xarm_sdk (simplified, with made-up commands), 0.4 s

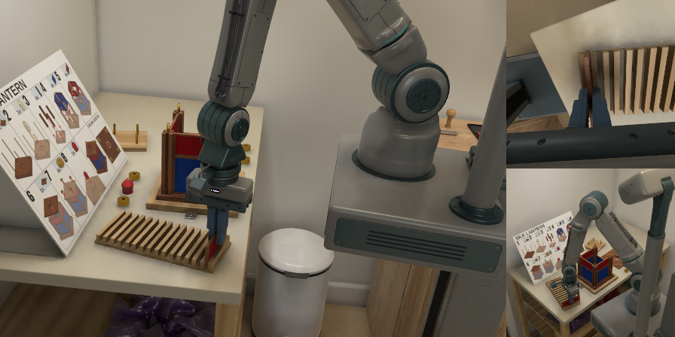R 365 200 48, 0 0 -100, 100 -9 0, 5. Base. Camera 171 1045 619, 14 -89 -44, -98 -20 8
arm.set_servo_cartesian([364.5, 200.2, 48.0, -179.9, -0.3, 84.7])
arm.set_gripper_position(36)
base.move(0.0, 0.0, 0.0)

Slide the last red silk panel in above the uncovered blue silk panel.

arm.set_servo_cartesian([364.5, 200.3, 52.9, -179.9, -0.3, 84.7])
arm.set_gripper_position(0)
base.move(0.1, 0.0, 0.0)
